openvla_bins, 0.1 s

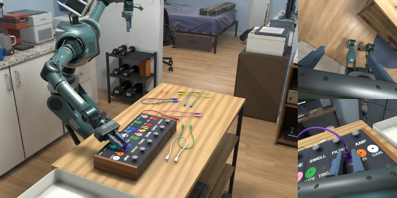R -111 193 1384, 73 58 -35, -60 32 -73, 22. L -136 -488 2245, -1 91 41, -4 41 -91, 110. Base. Camera 1621, 1 -91 -41

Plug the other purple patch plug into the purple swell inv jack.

126 126 128 128 128 128 50 128 128 128 128 128 128 255 128 128 128
